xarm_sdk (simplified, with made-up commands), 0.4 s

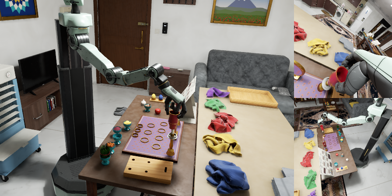R 829 313 1071, -1 -1 -100, 80 60 -1, 48, tips 20 20 149, 31 88 150, 8 87 150, -13 52 68. Base. Camera 1737 -414 1642, -79 47 -39, 50 87 5
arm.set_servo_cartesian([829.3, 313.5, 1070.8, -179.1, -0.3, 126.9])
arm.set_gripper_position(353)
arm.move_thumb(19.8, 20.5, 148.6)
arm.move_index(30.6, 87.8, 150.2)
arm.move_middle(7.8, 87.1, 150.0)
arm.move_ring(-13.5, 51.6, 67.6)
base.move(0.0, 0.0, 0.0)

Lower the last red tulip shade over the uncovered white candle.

arm.set_servo_cartesian([829.4, 315.2, 1042.7, -179.7, 0.0, 126.8])
arm.set_gripper_position(247)
arm.move_thumb(20.7, 36.4, 146.3)
arm.move_index(29.7, 79.4, 148.8)
arm.move_middle(7.9, 79.3, 147.9)
arm.move_ring(-13.4, 50.8, 68.2)
base.move(-0.1, 0.0, 0.0)
